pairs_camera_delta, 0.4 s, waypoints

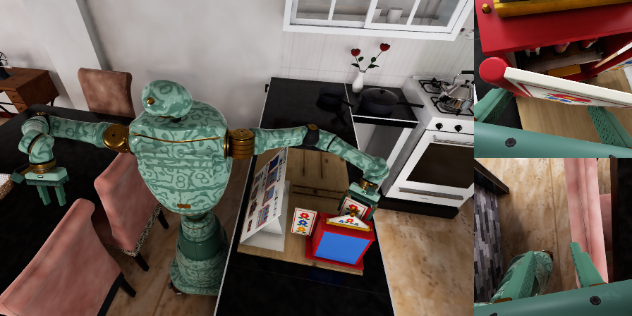R -625 147 886, -2 92 40, -100 -5 6, 46. L 473 231 1058, -34 91 25, -78 -42 46, 98. Base. Camera 1071, -1 -74 -68

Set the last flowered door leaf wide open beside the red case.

R: position x=+0 y=+0 z=+1 | L: position x=+10 y=+14 z=-10 rotation rx=+0.6 ry=-0.1 rz=-0.1 grip=-12 | base forward=+0 left=+0 turn_left=+0.0
